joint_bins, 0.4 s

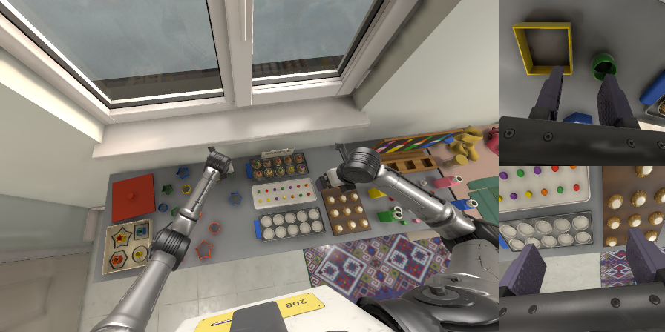R joints 2 60 -19 133 57 -98 46, 320 -340 236, 0 0 -100, 0 -100 0, 94. L joints 25 4 -40 75 15 -89 43, 501 56 54, 9 1 -100, 10 -99 0, 41. Torso joints 495. Head -12 69. Camera 215 -11 838, 36 -7 -93, -20 -98 0

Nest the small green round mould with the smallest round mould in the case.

128 128 128 128 128 128 128 255 134 118 127 112 125 134 131 112 128 128 128
